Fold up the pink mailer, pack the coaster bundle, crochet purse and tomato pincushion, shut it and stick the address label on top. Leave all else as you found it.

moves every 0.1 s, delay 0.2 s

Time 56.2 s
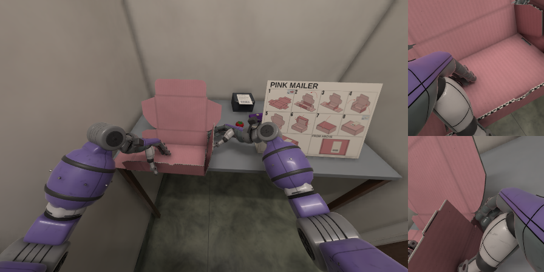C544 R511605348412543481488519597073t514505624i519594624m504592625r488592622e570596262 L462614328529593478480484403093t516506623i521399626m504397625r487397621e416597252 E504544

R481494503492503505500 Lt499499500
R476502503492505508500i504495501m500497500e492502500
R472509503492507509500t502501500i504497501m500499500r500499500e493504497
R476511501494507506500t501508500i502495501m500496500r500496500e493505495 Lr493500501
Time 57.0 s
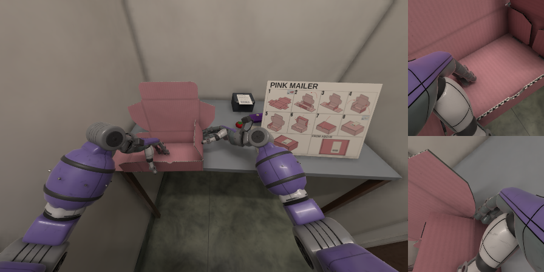C544 R504604351404527493503534594078t515501624i522594625m505596625r488589622e568598260 L460614328528594480482484403092t516505623i521399626m504397625r478396621e416597252 E504544

R490509497500509488500 Lr505502502
R494506498500509486500 Lr505502502
R498504498500510486500t496507500i499495500 Lr505503502
R501503498500511488500 Lr505503502
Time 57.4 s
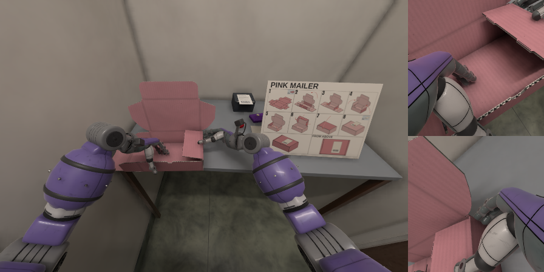C544 R502606351407535506519534592075t520504625i522593626m505595625r488589622e569600257 L460614328527594480483484403092t517505623i521399626m504397625r481395621e416597252 E504544

R503502498500512491500t496506500 Lt498500500r506503502
R503501498500512491500t495504500i500496500m500499500r500503500e496503496 Lr506504503
R504501498499512491500t495495499i500502500e502499500 Lt498499500r506504503
R505501498499512491500t494494499i500503500e503497503 Lr505505503
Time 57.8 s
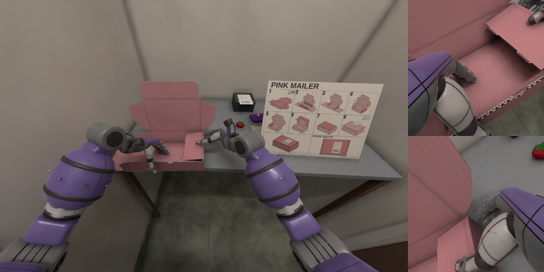C544 R503606350416550520539530587069t520507625i521589626m504593626r488589622e565602255 L460614328528594480484484403093t517506623i521399626m504397625r483395621e417597252 E504544

R504501498499512491500t493493499e502497504 Lr505505502
R503501496497511491500t492496499e497497506 Lt498499500r505505502
R502501495495511491500t491497499e495495510
R501501494494511491500t491499500e496492515 Lr504506502
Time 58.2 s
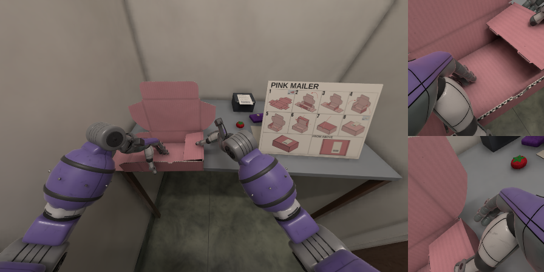C544 R505606349428561533557525579074t520502624i521591626m504592626r488591622e566601257 L460615328528594480484484403092t516505623i521399626m504397625r486395622e417597252 E504544

R502501494493511490500t491500500e497489518
R502501494493510490500t492502500e496488518 Lt498499500r502507502
R502501494493509491500e492491515 Lr501507502
R502502497495506494500t492504500e493496508 L506521495r500507502
